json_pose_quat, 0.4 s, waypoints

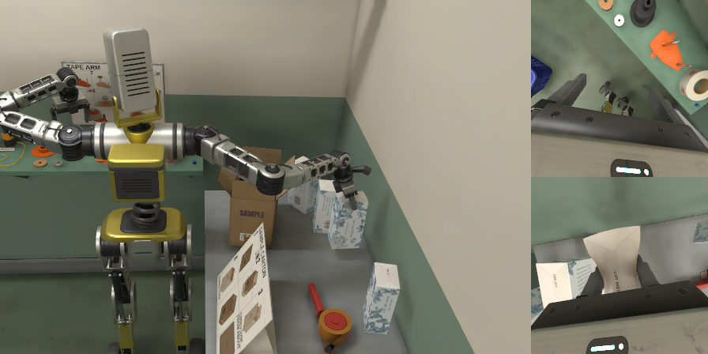R -31 -760 255, 2 -38 -93, -100 -5 0, 50. L 333 291 385, 18 11 -98, 50 -86 0, 110. Base. Camera -1522 -192 1400, 82 -13 -56, -11 -99 7
{"right": {"position": [-0.031, -0.760, 0.255], "rotation": [0.131, 0.711, -0.677, 0.140], "gripper": 0.050}, "left": {"position": [0.333, 0.291, 0.385], "rotation": [0.028, -0.960, -0.259, -0.099], "gripper": 0.110}, "base": [0.000, 0.000, 0.000]}

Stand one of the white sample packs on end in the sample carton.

{"right": {"position": [-0.009, -0.760, 0.256], "rotation": [0.131, 0.713, -0.674, 0.140], "gripper": 0.048}, "left": {"position": [0.334, 0.291, 0.385]}, "base": [-0.018, 0.000, -0.002]}
